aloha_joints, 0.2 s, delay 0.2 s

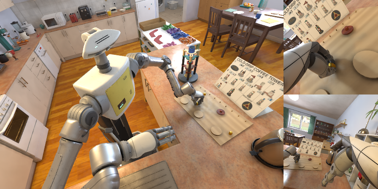R joints 11 70 10 138 -88 46 -157, 410 -168 417, 18 61 -77, 74 43 52, 104, tips 9 -10 133, 25 112 135, 7 113 135, -11 113 131. L joints 12 61 -46 119 12 -84 100, 515 409 25, 0 -1 -100, -73 -68 0, 12, tips 16 -37 134, 25 -64 135, 7 -65 135, -11 -44 69. Torso joints 882. Base. Camera 529 -396 927, -40 58 -71, 88 45 -13
[0.218, 1.062, -0.810, 2.077, 0.209, -1.460, 1.754, 0.11, 0.016, -0.037, 0.134, 0.025, -0.064, 0.135, 0.007, -0.065, 0.135, -0.011, -0.044, 0.069, 0.186, 1.225, 0.180, 2.407, -1.529, 0.797, -2.747, 1.00, 0.009, -0.010, 0.133, 0.025, 0.112, 0.135, 0.007, 0.113, 0.135, -0.011, 0.113, 0.131, 0.882, 0.000, 0.000, 0.000]

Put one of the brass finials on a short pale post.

[0.222, 1.081, -0.791, 2.109, 0.233, -1.482, 1.747, 0.00, 0.016, -0.048, 0.131, 0.024, -0.058, 0.133, 0.007, -0.060, 0.133, -0.011, -0.044, 0.064, 0.185, 1.225, 0.181, 2.407, -1.529, 0.797, -2.747, 1.00, 0.009, -0.010, 0.133, 0.025, 0.112, 0.135, 0.007, 0.113, 0.135, -0.011, 0.113, 0.131, 0.882, 0.000, 0.000, 0.000]
